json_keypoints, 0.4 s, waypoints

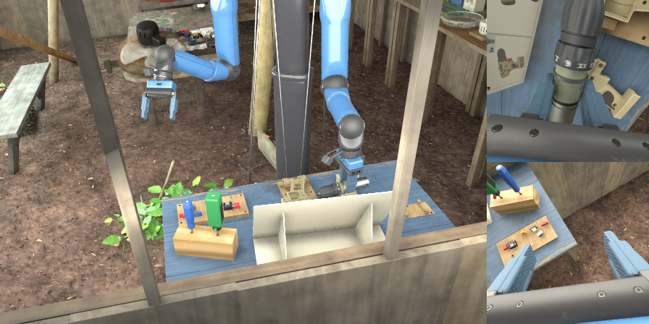R 482 -301 1127, 68 14 -72, 20 -98 0, 94. L 438 364 943, -1 1 -100, -78 -62 1, 38. Base. Camera 1630 558 1854, -75 -35 -56, -39 92 -7
{"right": {"points": [401.0, -318.2, 1213.9, 470.8, -245.5, 1127.4, 493.9, -357.2, 1127.3]}, "left": {"points": [439.4, 363.4, 1063.3, 415.0, 346.3, 943.5, 460.5, 382.6, 943.1]}, "base": [0.0, 0.0, 0.000]}

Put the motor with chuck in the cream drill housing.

{"right": {"points": [400.7, -318.7, 1213.9, 470.5, -245.9, 1127.4, 493.6, -357.5, 1127.2]}, "left": {"points": [475.6, 223.8, 1046.8, 456.1, 210.0, 926.8, 496.2, 236.7, 926.9]}, "base": [0.0, -0.1, 0.000]}
